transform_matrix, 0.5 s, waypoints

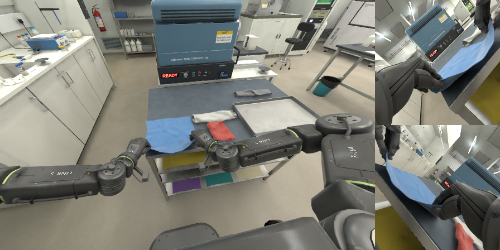R 460 -106 49, 48 18 -86, 81 30 51, 0, tips 13 34 103, 18 47 104, 4 48 104, -10 43 102, -23 45 92. L 462 94 49, 48 -17 -86, -81 29 -51, 0, tips 13 -34 106, 18 -44 106, 3 -40 107, -11 -38 102, -23 -40 92. Base. Camera 132 -15 505, 68 -13 -72, -19 -98 0
right matrix: -0.352 0.806 0.476 0.460 0.936 0.301 0.181 -0.106 0.003 0.509 -0.861 0.049; gripper: 0.000; thumb: 0.013 0.034 0.103; index: 0.018 0.047 0.104; middle: 0.004 0.048 0.104; ring: -0.010 0.043 0.102; little: -0.023 0.045 0.092
left matrix: -0.341 -0.809 0.478 0.462 -0.940 0.293 -0.175 0.094 0.001 -0.509 -0.861 0.049; gripper: 0.000; thumb: 0.013 -0.034 0.106; index: 0.018 -0.044 0.106; middle: 0.003 -0.040 0.107; ring: -0.011 -0.038 0.102; little: -0.023 -0.040 0.092
base: 0.000 0.000 0.000

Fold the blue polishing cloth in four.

right matrix: -0.338 0.826 0.452 0.465 0.941 0.297 0.161 -0.105 -0.001 0.479 -0.878 0.063; thumb: 0.013 0.035 0.102; index: 0.018 0.046 0.104; middle: 0.004 0.049 0.104; ring: -0.010 0.044 0.102
left matrix: -0.328 -0.832 0.447 0.467 -0.945 0.287 -0.157 0.094 0.002 -0.474 -0.880 0.062; thumb: 0.013 -0.046 0.103; index: 0.017 -0.037 0.104; middle: 0.004 -0.036 0.104; ring: -0.011 -0.039 0.102
